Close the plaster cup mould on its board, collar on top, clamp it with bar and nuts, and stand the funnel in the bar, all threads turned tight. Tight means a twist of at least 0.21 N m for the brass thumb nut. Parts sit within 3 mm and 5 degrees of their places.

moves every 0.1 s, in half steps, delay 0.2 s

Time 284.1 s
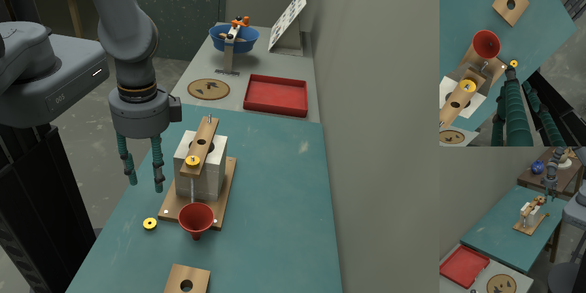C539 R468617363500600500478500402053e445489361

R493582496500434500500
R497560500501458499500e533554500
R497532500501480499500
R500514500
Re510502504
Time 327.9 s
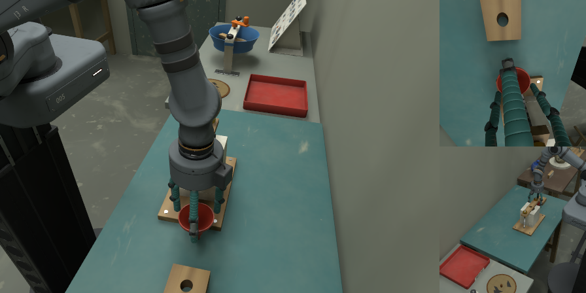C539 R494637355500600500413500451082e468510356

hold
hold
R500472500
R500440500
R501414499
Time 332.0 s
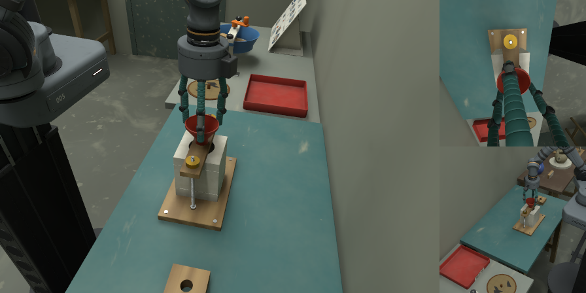C539 R494602395499600500413500451076e455488379

R500502500500500500518
hold
hold
hold
hold
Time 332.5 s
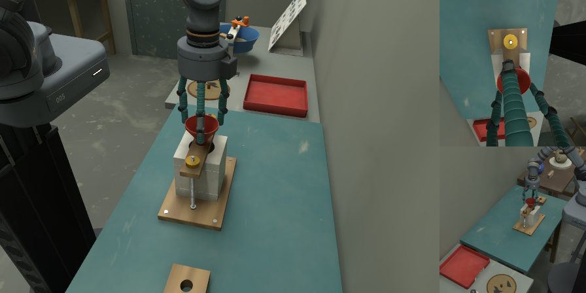C539 R494603395500600501413500451087e455488378

hold
R500482500
R500450500
R500420500
R500400500
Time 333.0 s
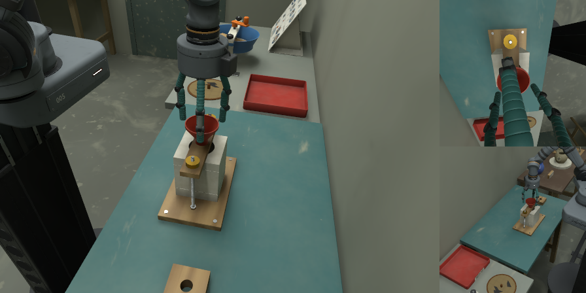C539 R494598395500600501413500451094e453486377

R501402501
R501420499
R501450499
R500478500
hold
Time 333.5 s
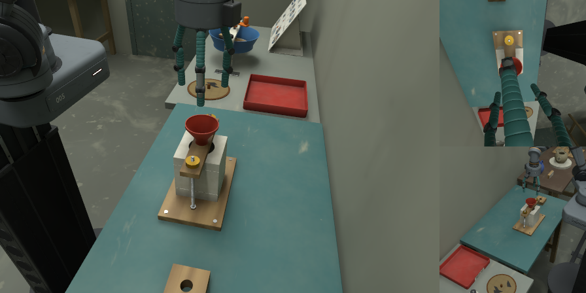C539 R494577395501600501413501451094e444480374

hold
hold
hold
hold
hold
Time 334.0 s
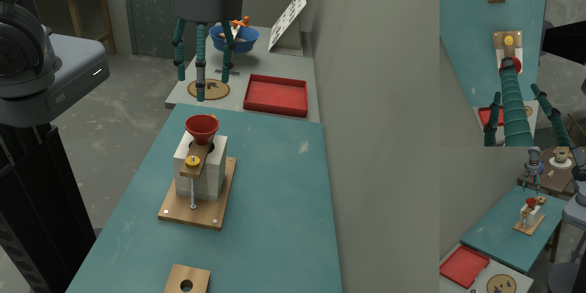C539 R494575395500600501413500451094e444479374

hold
hold
hold
hold
hold
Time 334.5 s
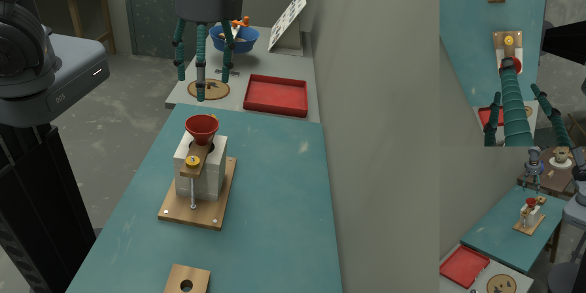C539 R494575395500600501413500451094e444479374

done
